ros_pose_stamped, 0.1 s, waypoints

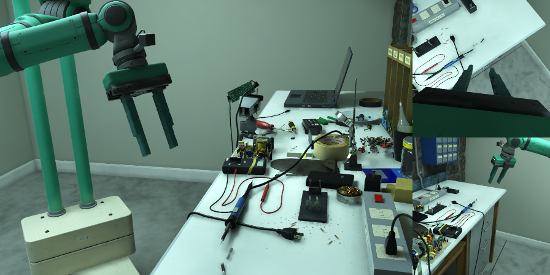R 606 48 190, 45 8 -89, 6 -100 -5, 50. Camera 1354 -232 446, -85 44 -29, 47 88 -5
pose: {position: {x: 0.6057, y: 0.0483, z: 0.1905}, orientation: {x: -0.972, y: -0.025, z: -0.232, w: 0.034}}
gripper: {position: 0.0502}

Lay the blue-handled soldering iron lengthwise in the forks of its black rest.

pose: {position: {x: 0.6088, y: 0.0947, z: 0.1778}, orientation: {x: -0.967, y: 0.050, z: -0.251, w: 0.010}}
